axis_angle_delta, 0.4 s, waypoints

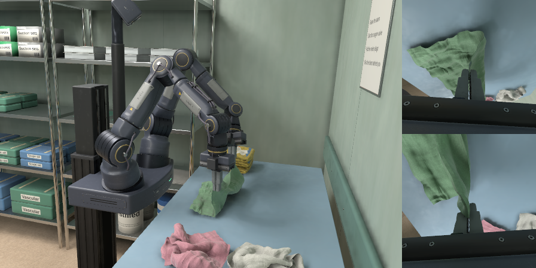R 442 -185 957, 4 0 -100, 97 -25 4, 2. L 444 96 963, 11 -46 -88, 92 -28 26, 2. Base. Camera 664 -1243 1409, -25 94 -24, 96 27 3

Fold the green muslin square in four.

right position: -2.9 -0.2 -1.0; rotation: 0.10 -0.05 -0.99 8.9; gripper: 0.0
left position: -3.7 -0.1 -1.2; rotation: 0.07 -0.65 -0.76 8.7; gripper: 0.3
